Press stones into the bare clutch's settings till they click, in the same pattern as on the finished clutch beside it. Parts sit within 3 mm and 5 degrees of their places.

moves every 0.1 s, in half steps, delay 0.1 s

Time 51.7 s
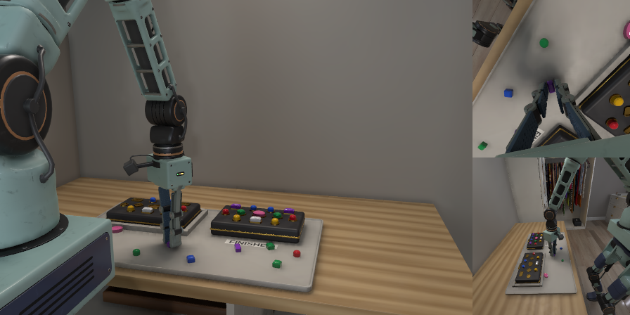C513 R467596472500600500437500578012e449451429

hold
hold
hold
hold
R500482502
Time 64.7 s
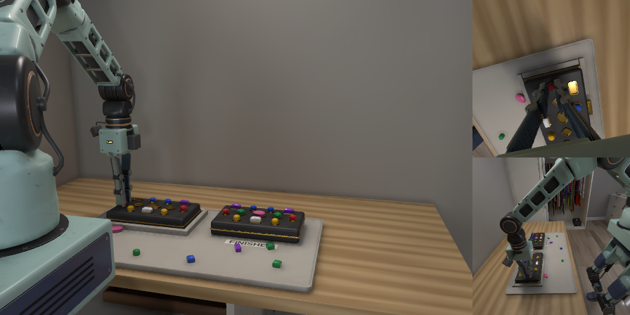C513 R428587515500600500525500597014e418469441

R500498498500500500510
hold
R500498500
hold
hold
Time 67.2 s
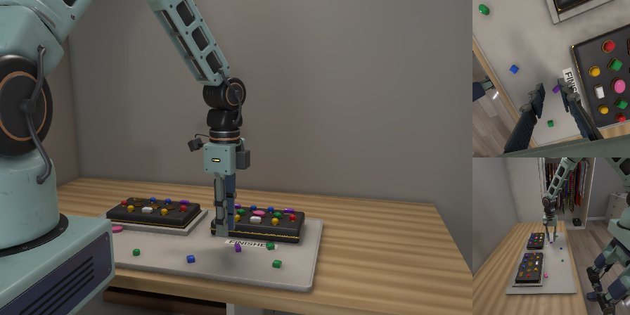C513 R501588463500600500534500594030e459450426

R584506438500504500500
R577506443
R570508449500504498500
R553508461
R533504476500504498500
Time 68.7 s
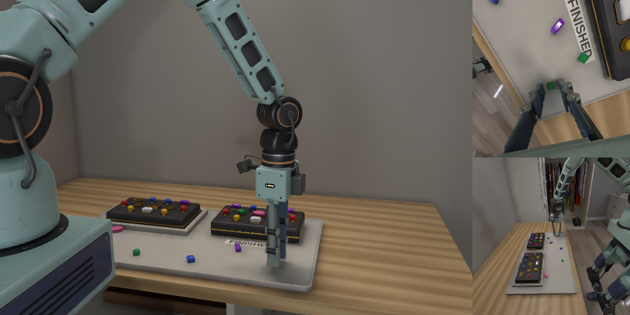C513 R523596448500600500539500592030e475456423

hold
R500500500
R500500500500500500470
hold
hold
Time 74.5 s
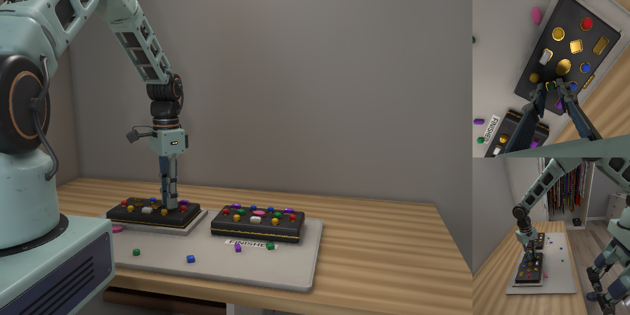C513 R459587508500600500449500586024e442463440

R508464492500498500503
R534468468500484500500
R560484441498466500500
R574498428498452500500
R577508425500442500500
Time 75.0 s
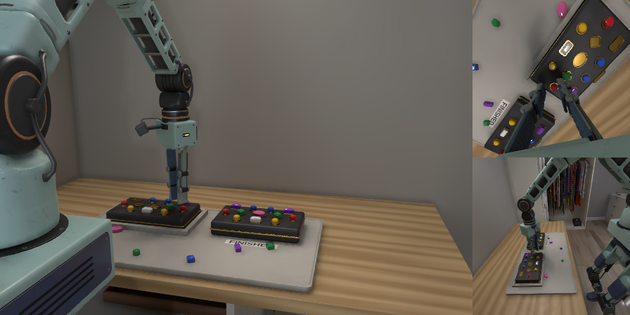C513 R471581497500600500431500573027e449455433

R577514425500438500500
R579518424498438500500
R575520425498438500500
R575522425500436500500
R570522430500436500500
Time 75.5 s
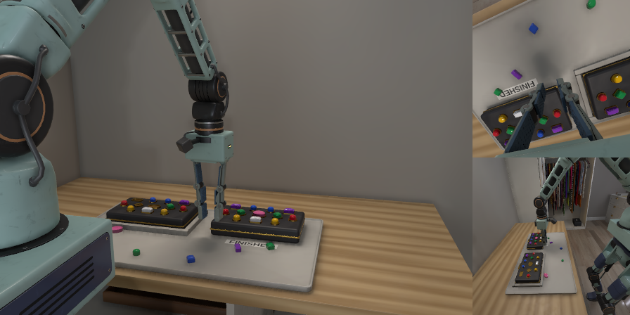C513 R491586477500600500403500523027e466451423

R563520436498440500500
R547518454498450499500
R532512470500462498500
R515508484500480500500
hold
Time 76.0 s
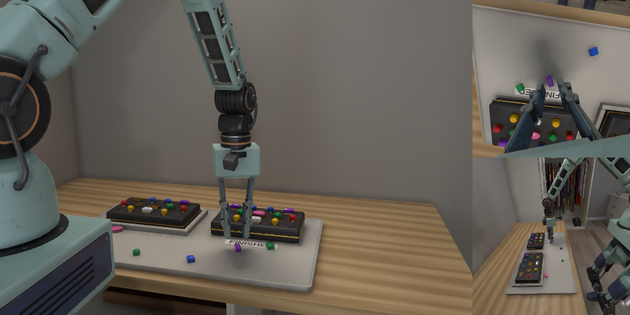C513 R503590467500600500401500483027e477452417

R500500500
hold
R500500500
R502510500
R502522500
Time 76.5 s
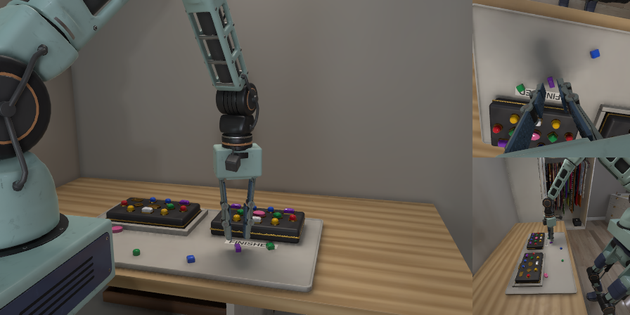C513 R503591466500600500401500483027e477452417

R500528500
R500526500
R500518500
R500508500
R500504500
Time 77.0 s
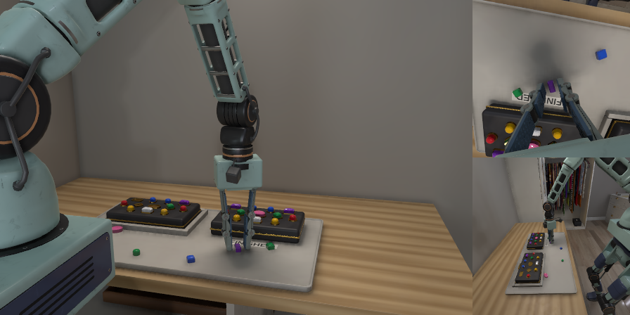C513 R503596466500600500401500483027e479455420

hold
R500500500500498500473
hold
hold
hold
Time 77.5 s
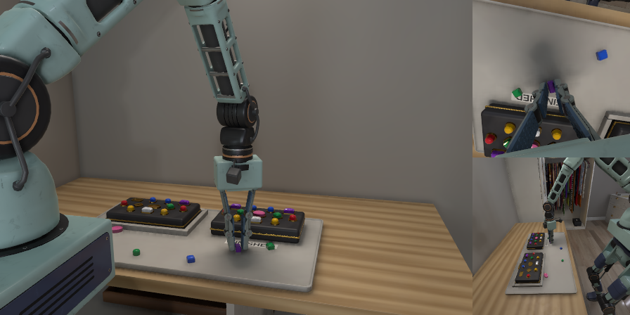C513 R503596466500600500402500482012e479455420

hold
hold
hold
hold
R497484503
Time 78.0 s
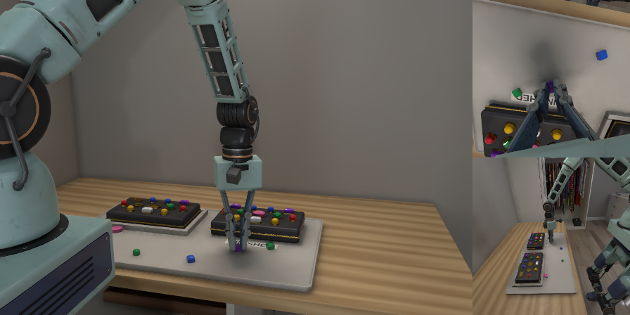C513 R503596466500600500402500482011e479455420

R490466509500498500500
R467464528500486500500
R444472550500474500500
R428478564498468499500
R425480567500466498500
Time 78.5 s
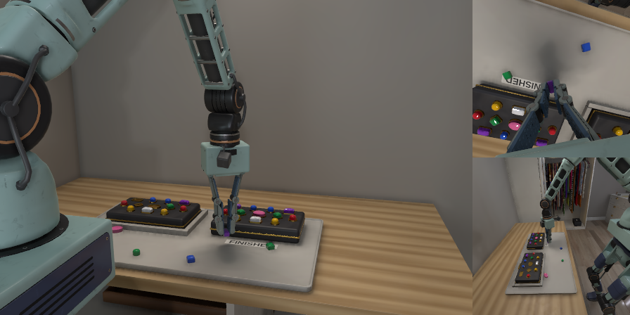C513 R492588476500600500406500467011e472452421

R425482567500466500500
R425486567500466502500
R425488567500466502500
R425488567500468500500
R423488567502468500500
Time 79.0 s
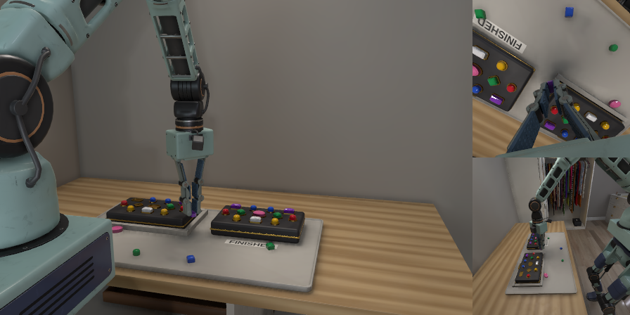C513 R472584493500600499421500439011e464455428

R423490567502466500500
R425490567502466500500
R423492567500466502500
R423494567500466502500
R425494567502468500500
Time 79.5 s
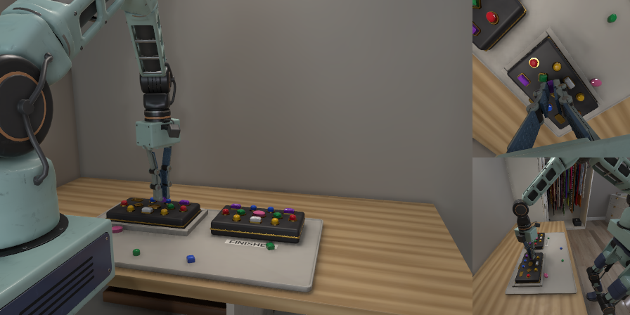C513 R450582511500600499444499417011e455464438

R430496561502468500500
R437500556500466500500
R454506541500466500500
R471510527502468500500
R486506511502480501500
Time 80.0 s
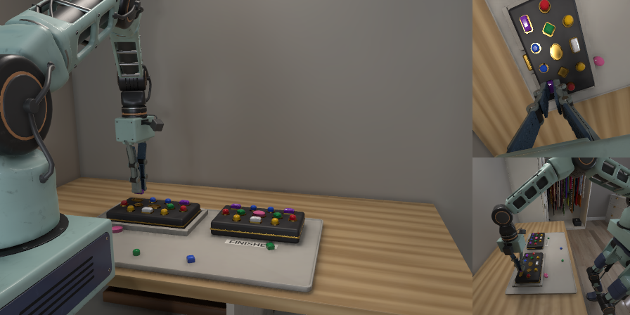C513 R435583524501600500472500404011e448475445

hold
hold
hold
R500510500
R500520500
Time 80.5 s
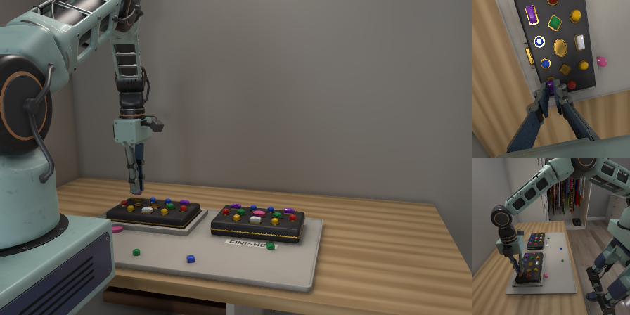C513 R435583524500600500475500403011e448475445

R500524502
R502518501
R502518500
R500518500
R500530500
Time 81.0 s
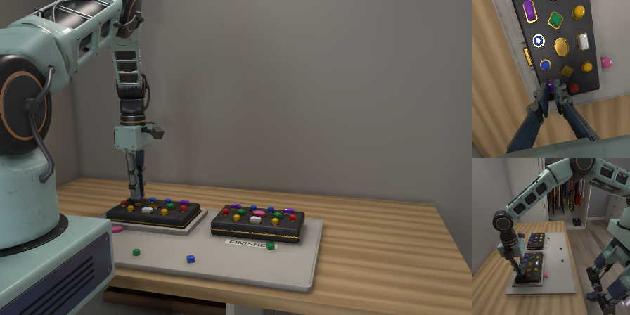C513 R435587524500600501475501403011e448478446

R500540500
hold
R500540500
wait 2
R500526500
R500514500
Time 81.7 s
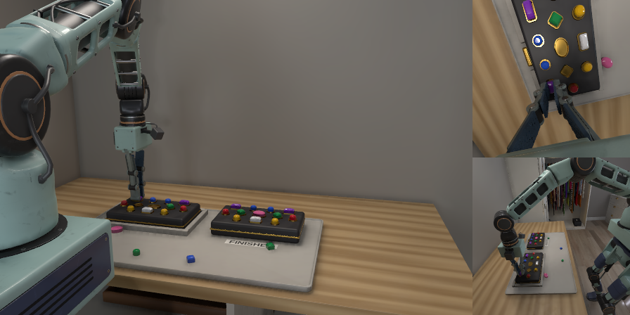C513 R435587524500600501475501403011e448478446

R500506500
R500500500
R500498500
hold
hold
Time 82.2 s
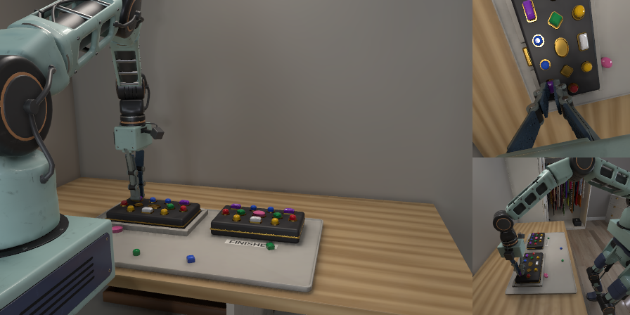C513 R435587524500600500475500403011e448477446

R500498500498500500510
R500498500498500500509
hold
hold
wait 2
R505486497
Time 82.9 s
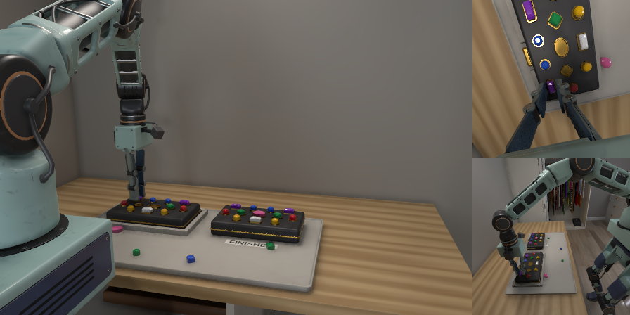C513 R435587524500600500475500403020e448478446

R516474490500502500510
R543478472500510500500
R567490454500520500500e544456469
R584496444500526500500
R587496441500526500500
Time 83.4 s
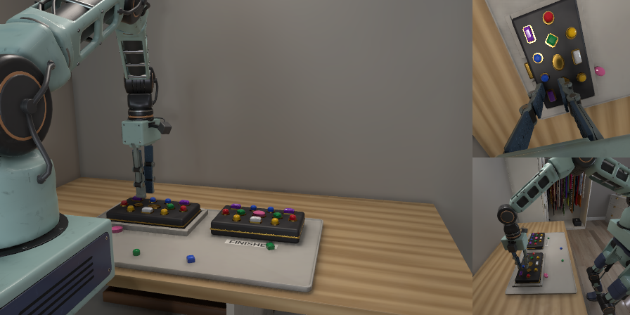C513 R446583517500600500465500406030e456468440

R587498439500526500500
R587498439498526500500
R587498441498526500500
R587498441500526500500
R587498441500526498500
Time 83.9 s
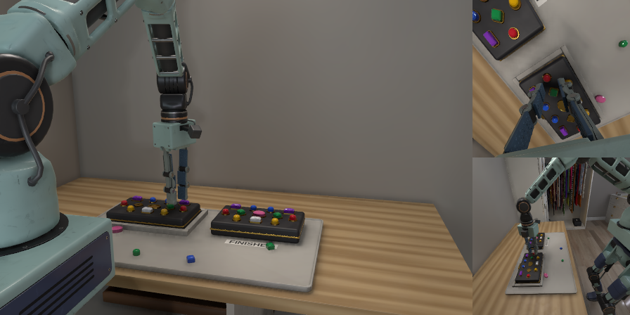C513 R470582501500600500443500418030e467458430

R587500441498526499500
R587502441498526500500
R585502441500526500500
R587504441500526500500
R587506441500526500500
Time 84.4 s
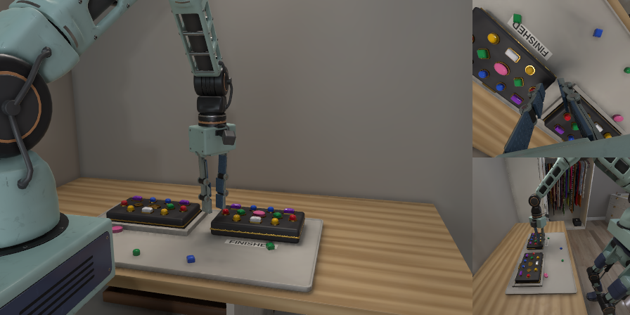C513 R493582486500600500425500434030e476454421

R587510441500526500500
R585512441498526500500
R578518447498526500500
R569522453500526498500
R548526468500526498500
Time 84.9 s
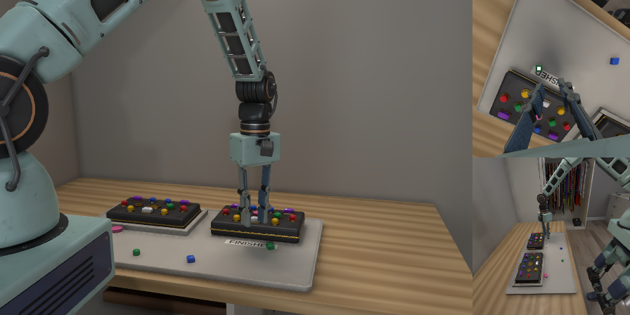C513 R516586471499600500411499454030e486456414

R527524482500524500500
R509516494500514500500
hold
R498500500500500498500
hold
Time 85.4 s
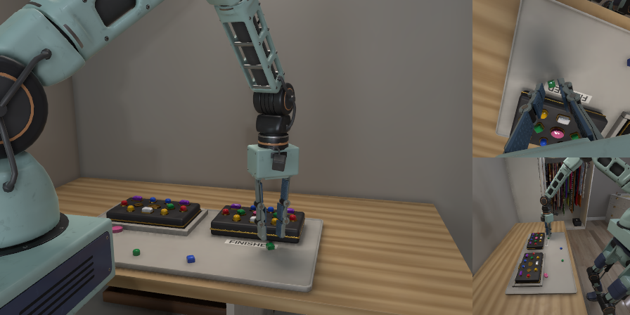C513 R521590468500600500406500467030e488458415

hold
R500510502
R502520501
R502526500
R500524498500502500500
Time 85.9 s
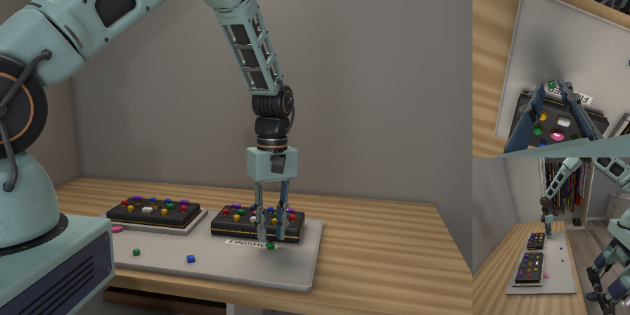C513 R522593468500600500406500467030e488460416

R498518500
R500510500
R502504500
hold
R500500500500500500470
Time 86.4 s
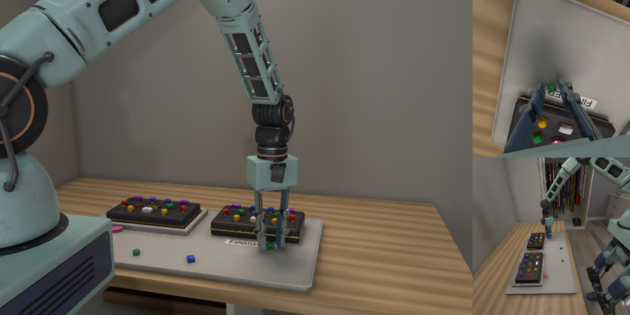C513 R522596468500600500405500468030e489462417

hold
hold
hold
hold
hold
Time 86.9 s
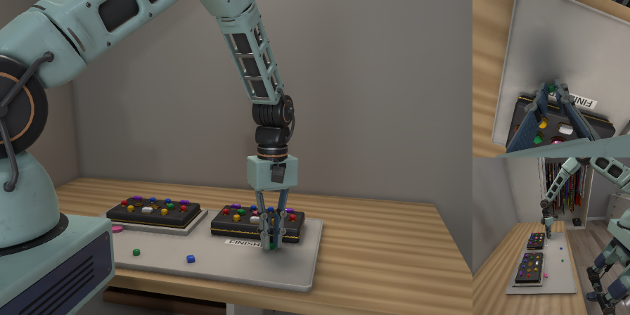C513 R521596468500600500405500468015e489462417

hold
hold
R498482500
R491462504
R464452521500496500500
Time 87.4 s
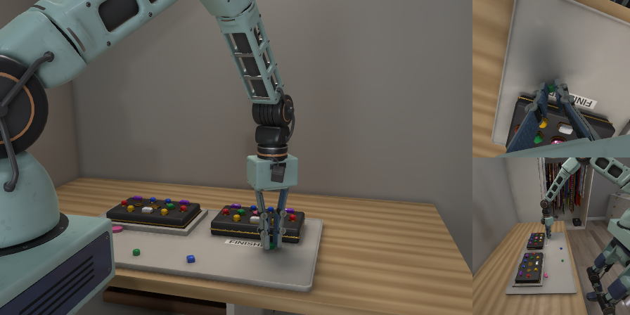C513 R521594468500600500405500468015e488459416

R435458538500494500500
R415468550500494500500
R408478554500494500500
R408486554500494500500
R405488553500494502500
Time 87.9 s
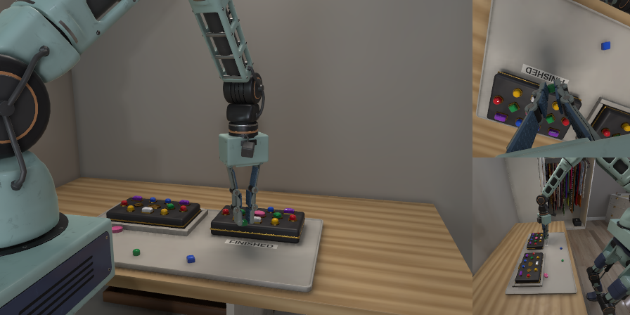C513 R502585479501600500407501463015e475453421

R405492553500494502500
R408494554500494500500
R408496554500494500500
R406496555500494502500
R405496553500494502500
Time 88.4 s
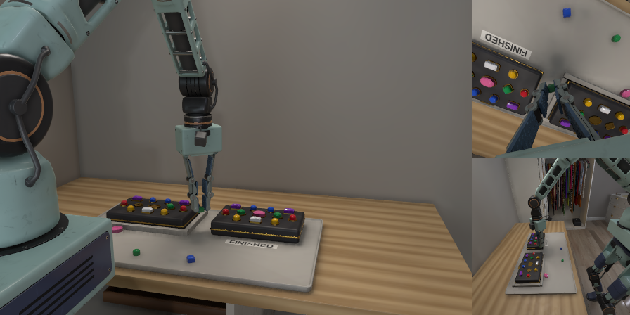C513 R476583493500600500409500458015e463455428

R406498555500494500500
R408500554500494500500
R408500554502494500500
R413500549502494500500
R420500545502494501500
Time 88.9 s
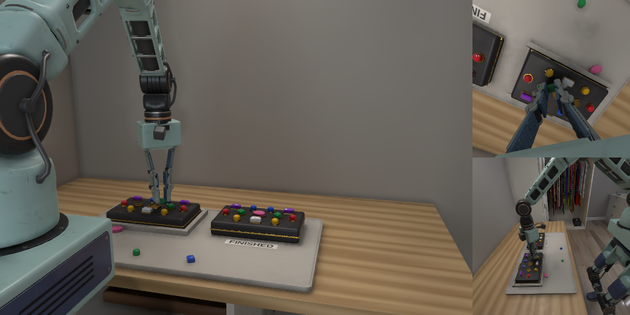C513 R450582506500600500412500453015e450460437

R440502532500494502500
R462502521
R482502510500498500500
hold
hold
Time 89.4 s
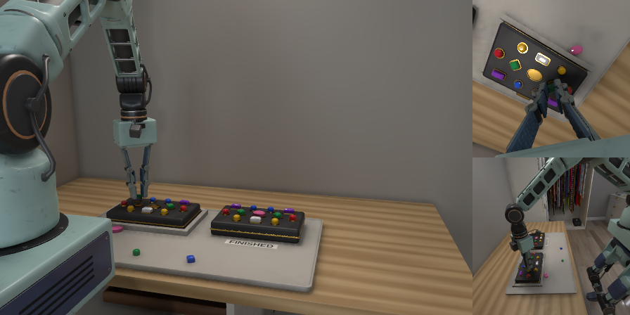C513 R439583513500600500414500450015e445464440

R500500500
R500502500
R500510500
R500520500
R500522500
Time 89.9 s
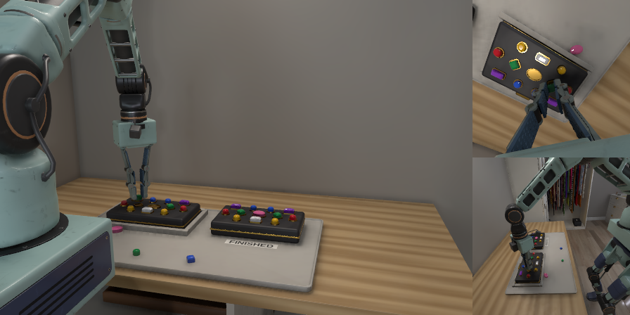C513 R439584513500600500414500450015e445465440

R500518500
R500516500
R500518500
R500528500
R500536500
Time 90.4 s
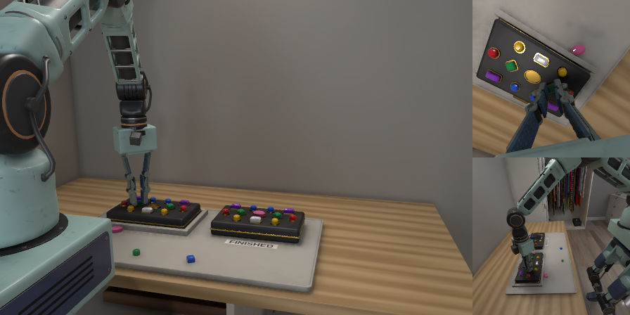C513 R439587513500600500414500450015e445466441

R500538500
hold
hold
R500524500
R500514500
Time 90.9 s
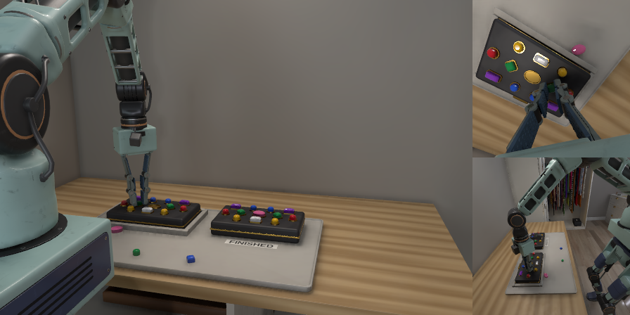C513 R439587513500600501414501450015e445466441

R500506500
R500500500
R500498500
hold
hold
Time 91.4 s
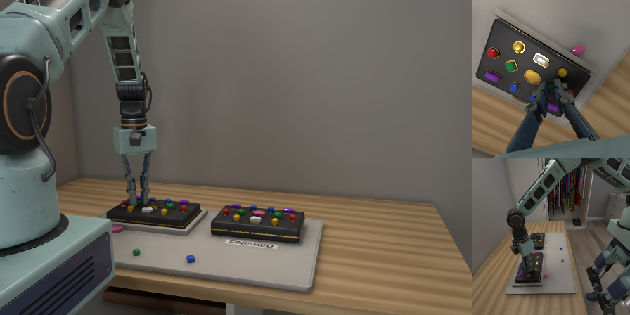C513 R439587513500600500414500450015e445466441

R500498500500500500510
R500498500500500500509
hold
hold
hold
hold
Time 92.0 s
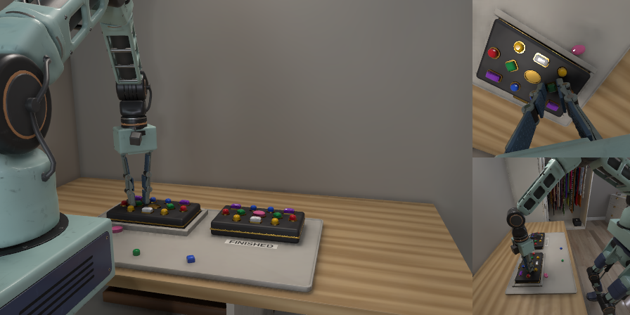C513 R439587513500600500414500450024e445466441

R500486498
R496476493500502500516
R487480470500520500500
R475494444500540500500
R468502431500558500500
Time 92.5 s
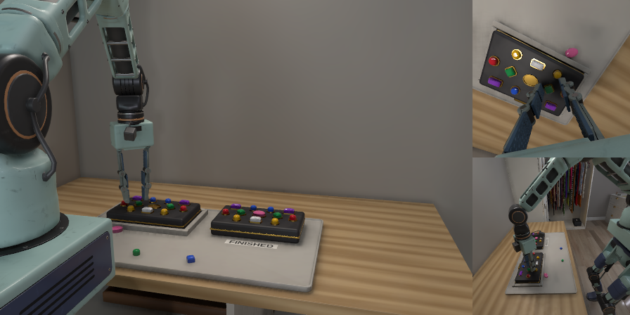C513 R436584507500600500407500463040e443459437

R465506428500570500500
R469516437498574500500
R475524446498574500500
R486528466500562500500
R492526483500546500500
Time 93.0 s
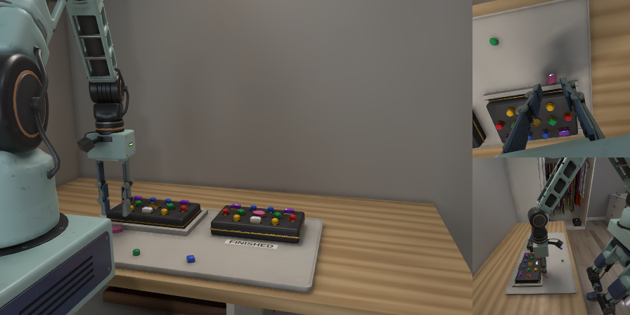C513 R429588491500600500403500526040e433452432

R497516495498524500500
hold
R500500500500500500500
hold
hold
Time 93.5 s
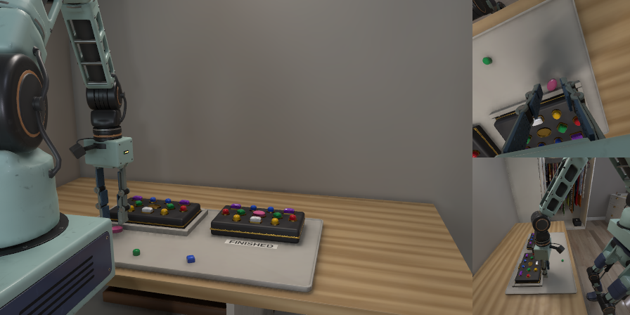C513 R429590490500600500407500536040e431453433

R500510500
R500520498
R500526498
R500524500
R500518500
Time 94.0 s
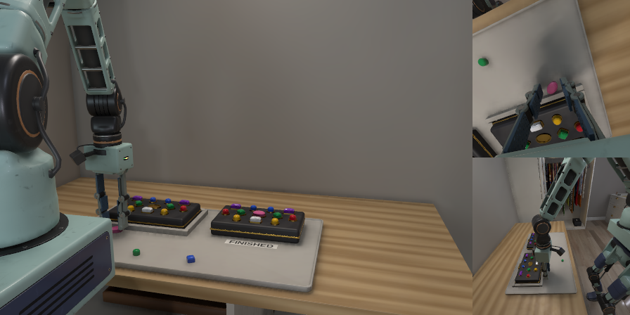C513 R429595490500600500407500536040e431456435

R500510500
R500504500
hold
R500500500500500500460
R500500500
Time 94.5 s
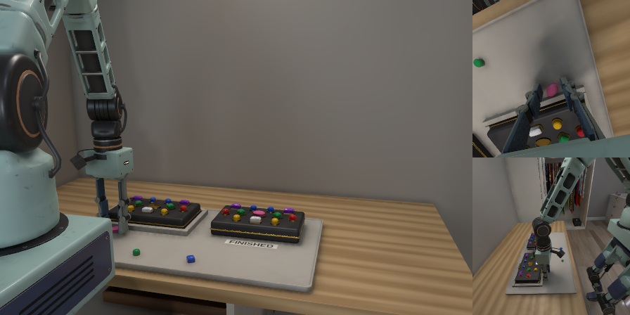C513 R429596490500600500407500536038e431457436

hold
hold
hold
hold
hold
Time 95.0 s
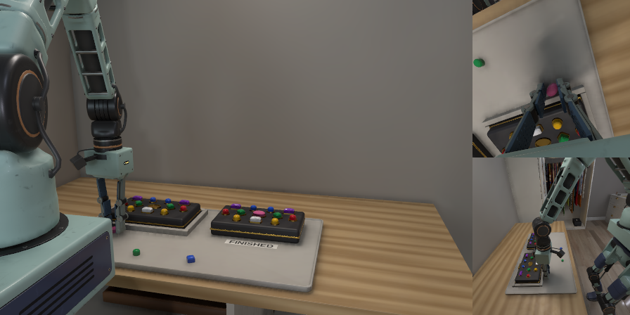C513 R429596490500600500407500536024e431457436

hold
R500490500
R500478500500496500500
R500462502500478500500
R502452501500458500500
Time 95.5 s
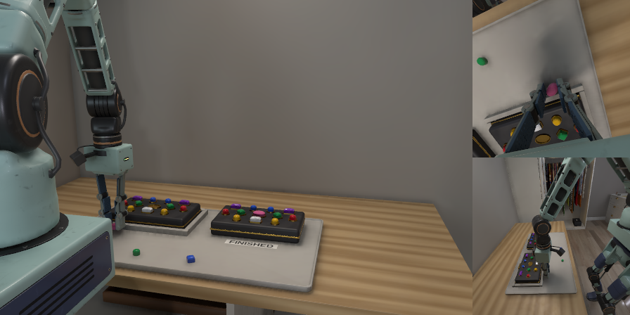C513 R428592490500600500404500529024e432454433

R507446504498440500500
R508446508498426500500
R513448513500420500500
R518452516500418500500
R526458525500420500500
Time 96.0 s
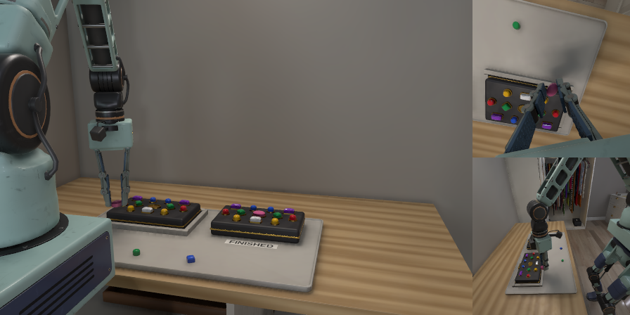C513 R431578493500600500407500464024e441448428

R532466532498420500500
R537480535498420500500
R539492536500420500500
R540502538500420500500
R540510538500418500500
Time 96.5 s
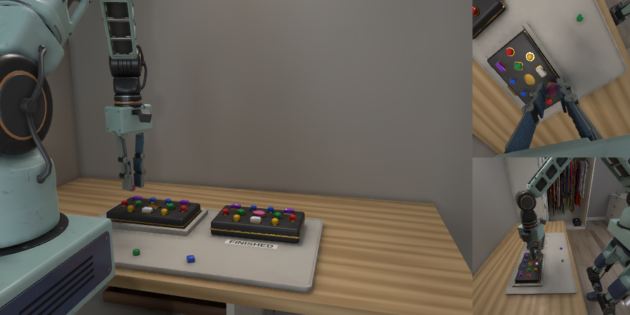C513 R441573502500600499457499410024e452453431

R539520536500418500500
R536528533502420500500
R529532528502420500500
R523534521500422500500
R513528513500436500500
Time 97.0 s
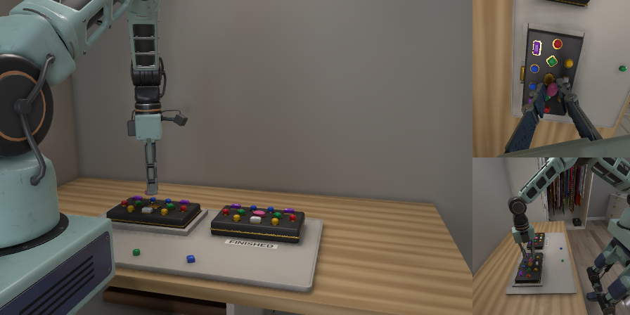C513 R450580511500600499530499405024e462465436

R506522507500452500500
R502510501502474500500
hold
hold
R498500500500500500500
